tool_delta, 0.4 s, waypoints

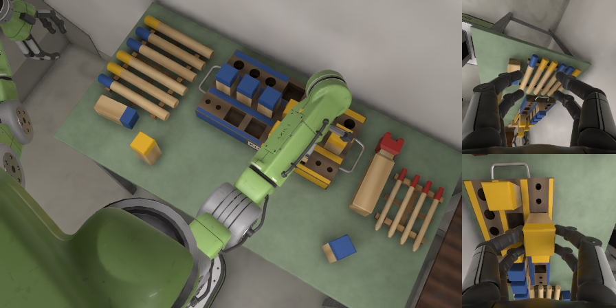R 180 1024 375, 0 100 0, -52 0 -85, 42, tips 18 -28 146, 18 29 146, -18 29 146, -18 -28 146. L -481 970 627, 36 93 7, 18 -14 97, 52, tips 19 34 146, 18 -34 146, -18 -34 146, -18 34 146. Base. Camera 1199, -1 95 31, 100 2 0

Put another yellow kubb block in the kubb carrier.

R497500510499501500485t500522492i500468487m500468487r500531488 L500500500500500500499t500500500i500499500m500499500r500500500 B500500500
